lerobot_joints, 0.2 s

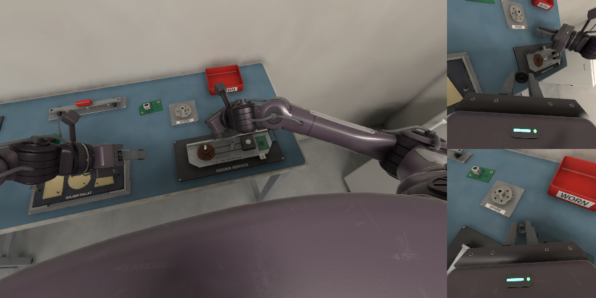R joints 32 45 -59 107 -27 -41 -110, 538 -75 30, 61 33 -72, 48 -88 0, 16. L joints 85 82 -107 130 -33 3 117, 401 145 120, 27 -63 -73, -35 -77 54, 27. Torso joints 772. Base. Head -14 62. Camera 117 -14 613, 45 -11 -89, -24 -97 0
{"right_j1.pos": 31.8, "right_j2.pos": 45.0, "right_j3.pos": -58.8, "right_j4.pos": 107.3, "right_j5.pos": -26.6, "right_j6.pos": -40.9, "right_j7.pos": -109.6, "right_grip.pos": 15, "left_j1.pos": 85.3, "left_j2.pos": 81.9, "left_j3.pos": -107.1, "left_j4.pos": 130.3, "left_j5.pos": -33.3, "left_j6.pos": 3.1, "left_j7.pos": 116.6, "left_grip.pos": 24, "t1.pos": 772.1, "forward.pos": 0.0, "left.pos": 0.0, "turn_left.pos": 0.0, "pan.pos": -13.6, "tilt.pos": 62.4}

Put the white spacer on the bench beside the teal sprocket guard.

{"right_j1.pos": 31.4, "right_j2.pos": 44.5, "right_j3.pos": -59.9, "right_j4.pos": 106.2, "right_j5.pos": -24.0, "right_j6.pos": -41.1, "right_j7.pos": -111.1, "right_grip.pos": 0, "left_j1.pos": 85.3, "left_j2.pos": 81.9, "left_j3.pos": -107.1, "left_j4.pos": 130.3, "left_j5.pos": -33.3, "left_j6.pos": 3.1, "left_j7.pos": 116.6, "left_grip.pos": 0, "t1.pos": 772.1, "forward.pos": 0.0, "left.pos": 0.0, "turn_left.pos": 0.0, "pan.pos": -13.6, "tilt.pos": 62.3}
